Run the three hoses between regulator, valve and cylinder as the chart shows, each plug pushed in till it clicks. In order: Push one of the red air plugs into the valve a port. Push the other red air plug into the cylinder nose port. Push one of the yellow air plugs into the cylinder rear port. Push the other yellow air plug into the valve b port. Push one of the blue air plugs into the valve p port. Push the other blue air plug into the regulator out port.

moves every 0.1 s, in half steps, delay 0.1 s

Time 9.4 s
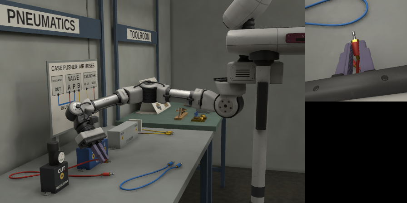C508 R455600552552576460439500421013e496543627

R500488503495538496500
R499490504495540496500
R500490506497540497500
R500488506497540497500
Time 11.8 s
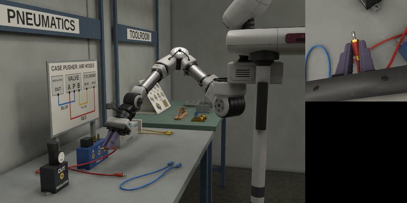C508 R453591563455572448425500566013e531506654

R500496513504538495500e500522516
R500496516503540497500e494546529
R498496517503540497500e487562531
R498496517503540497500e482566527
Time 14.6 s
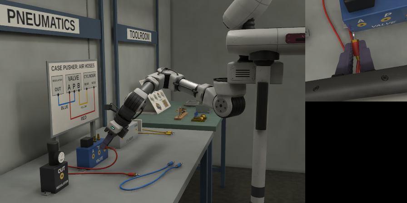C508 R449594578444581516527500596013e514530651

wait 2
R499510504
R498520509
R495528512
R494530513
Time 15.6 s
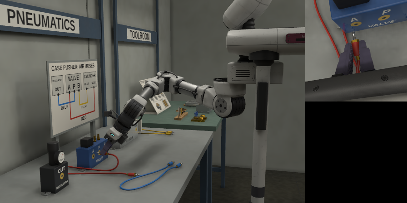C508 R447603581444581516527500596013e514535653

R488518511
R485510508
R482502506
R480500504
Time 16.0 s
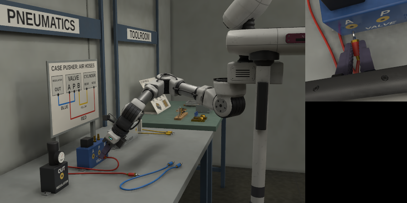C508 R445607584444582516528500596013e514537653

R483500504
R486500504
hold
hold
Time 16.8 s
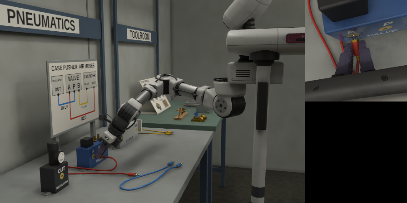C508 R441606584444582516528500596013e513537653

R482502506
R478502507
R475502508
hold
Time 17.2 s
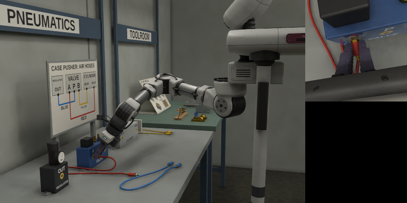C508 R439606585445582515528500596013e513537652

R485502505502500504500
R490502502
R497502500
R500502500
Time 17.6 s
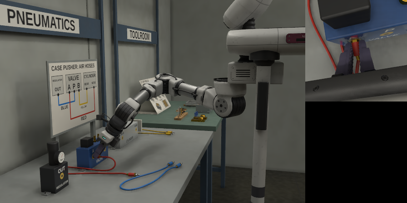C508 R439606585445582516528500596013e513537652

R503502500
hold
R503502500
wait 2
R503502500500500500518
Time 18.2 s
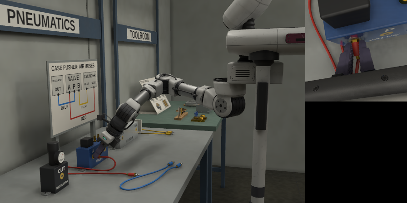C508 R439606585444581516528500596013e513537652

hold
hold
hold
hold
hold
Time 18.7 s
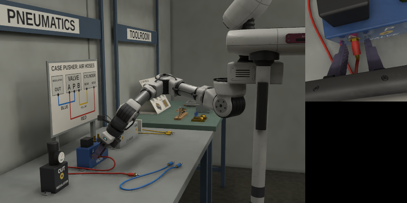C508 R440607585444581516528500596031e513537653

R504492498
R511478496
R519464493500496500500
R525454490500486500500
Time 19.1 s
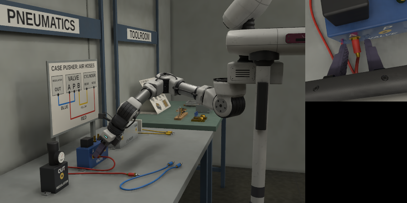C508 R442603584444581515527500596031e514535653

R519456487500476500500
R509470487500468500500
R502486489502462501500
R500492487500460503500
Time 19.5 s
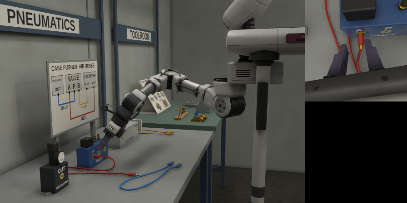C508 R444596581441581504506500600031e520532657

R500490487500460503500e526498522
R500490487499462502500
R500492487499462502500
R500492487499460502500
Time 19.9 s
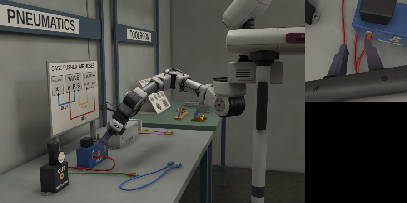C508 R444594579442580487478500598031e525532662

R500492487499460502500
R500490487499460502500
R502490489500462503500
R502490489500462503500
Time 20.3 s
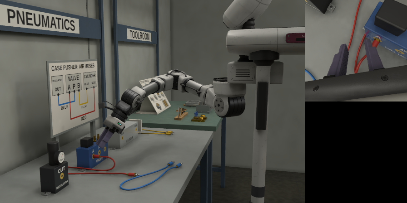C508 R445593576447580470451500587031e528534665

R503492487499460502500
R502492489499460502500
R503492490499460502500
R505492488499460502500
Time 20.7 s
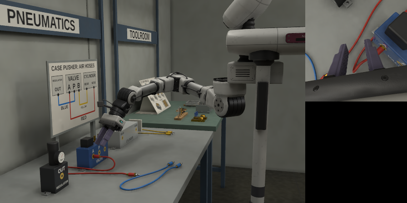C508 R445591574457579456429500570031e529538667

R505492488500462500500
R503492490502462501500
R503492490500460503500
R505494491499460502500
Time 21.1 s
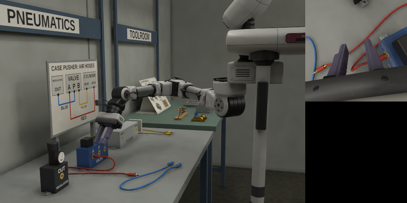C508 R446589571470579446412500548031e527545667

R505494491499460502500
R505494491499460502500
R505494491500462500500
R505496491500462500500
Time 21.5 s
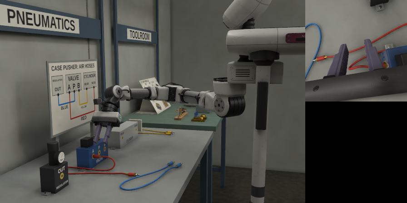C508 R447588569487578439402500521031e523552664

R505496491500460500500
R507496492498460499500
R507496492497462500500
R505498494499462502500
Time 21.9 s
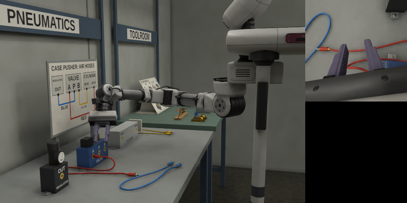C508 R449587568505577436400500493031e517555659

R505500494500460500500
R505498494500460500500
R505498494500462500500
R505498494500462500500
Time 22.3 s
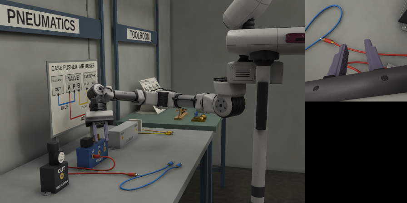C508 R450586566522577440406500466031e510557651

R507500495498462499500
R507500495498460499500
R505500497500460500500
R504498495500460500500
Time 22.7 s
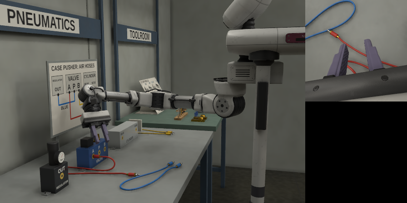C508 R451586565539576447420500440031e504556643

R505498497500462500500
R505498497500462500500
R504498498501462498500
R504500498501460498500
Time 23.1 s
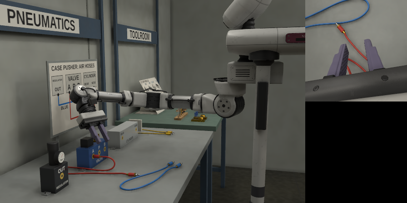C508 R452585565552575460439500421031e498555633

R504500498498460499500
R504500498498460499500
R501500498501460498500
R501500498501460498500e490394444
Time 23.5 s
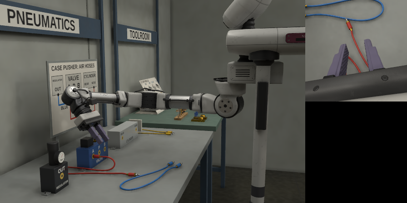C508 R453585565562574476464500407031e494551623

R504498498500462500500e495398448
R506500502500464500500e498434451
R511512499500470500500
R517518499500484500500e501488496
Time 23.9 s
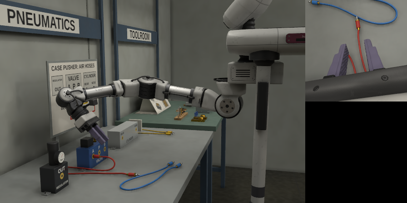C508 R454586564567574492488500401031e493536613

R520518498500494500500e502496510
R511510499e502496507
hold
hold
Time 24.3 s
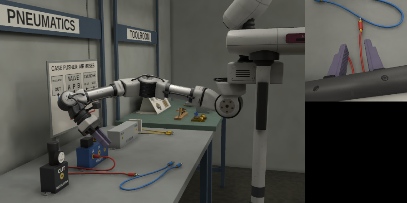C508 R456588564567574494491500400031e493536615

hold
R513510498
R528526495500504500500
R549546489500508500500
R563560485500510500500
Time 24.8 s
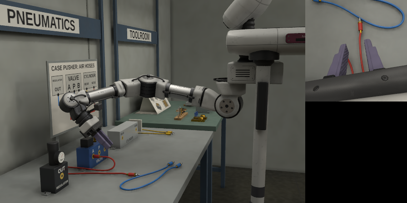C508 R460592563567574493489500401031e495537620

R572566483500510500500e517510551
R572568483500510500500e515512544
R564560484500510500500e513510535
R550552488500508500500
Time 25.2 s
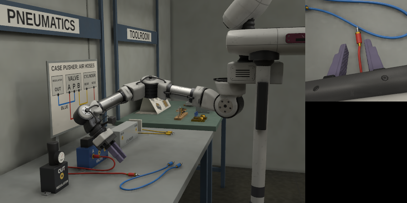C508 R475605560566574489483500402031e497539629

R529542494
R515536497
R507530498
R503526500
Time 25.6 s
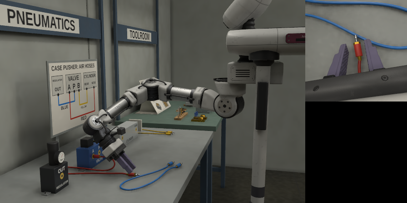C508 R480614559566574487480500402031e498542630

R500516500
hold
hold
hold
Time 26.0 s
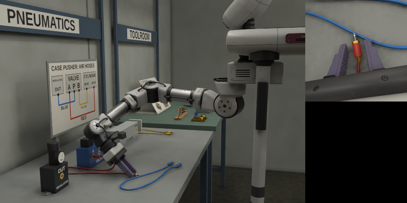C508 R480617559566574487480500402030e497544630

R497500500
R496500499500498500500
hold
hold
hold
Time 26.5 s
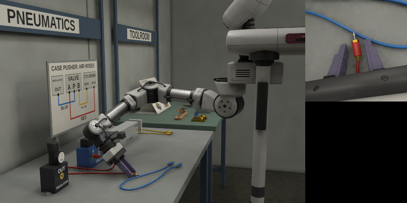C508 R480617559566574487481500402030e497544630

R500500500499500502470
hold
hold
hold
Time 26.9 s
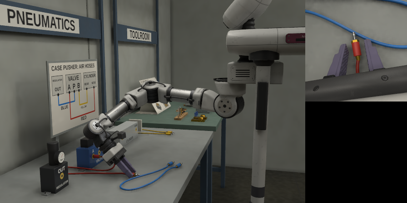C508 R480617559565575487481500402031e497544630

hold
hold
hold
hold
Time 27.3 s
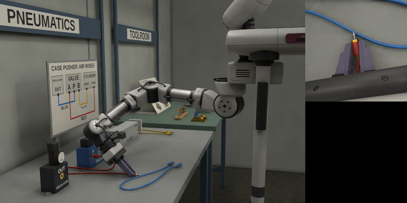C508 R480617559565575487481500402012e497544630

Re499512502
Re501540511
Re503562518
Re507570516
R500500500e506572511
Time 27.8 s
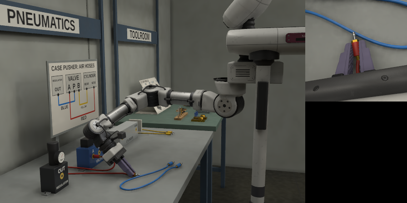C508 R480616559566574487481500402012e498554633

R500500500e508574507
Re509572502
R500500500e510570498
R499486502e504532498
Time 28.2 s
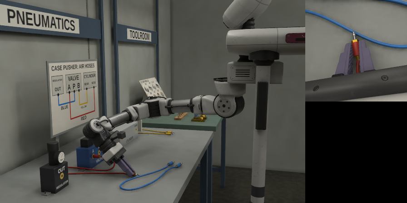C508 R480617558566574487481500402012e500569634

R499472502e500490503
R502456504500504500500e501474511
R502448510500508500500
R503454524498516499500
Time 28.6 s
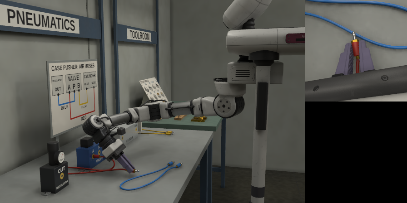C508 R480610559565575486479500402012e501566636

R503468539500526497500
R505482549500536497500
R506490555500540500500
R504492556500540500500
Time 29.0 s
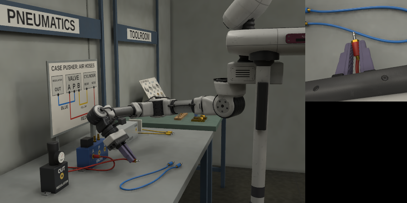C508 R481604567562574473460500408012e509565649

R504492556500540500500
R504494556500540500500
R503494558500540500500
R503492558500540500500
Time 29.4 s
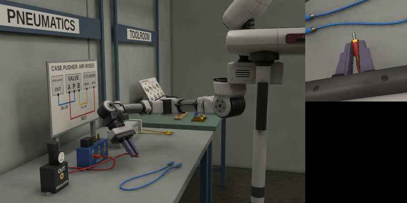C508 R482603579551574457436500423012e523567663

R501492557498540499500
R502494559498540499500e573496547
R502494559501540498500e576494544
R502494559501540498500e577496540
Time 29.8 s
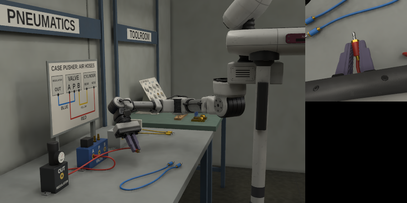C508 R482602591537574444417500445012e538566673

R500494558500540500500
R500494561500540500500
R500492561500540500500
R500492561500540500500
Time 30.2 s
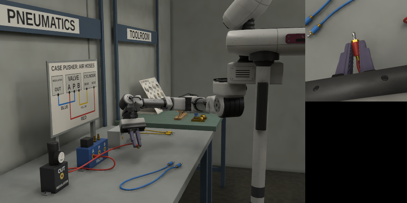C508 R483600603520574436404500471012e554566679

R500492561500540500500
R502494562500540500500
R502494562500540500500
R502496562500540500500
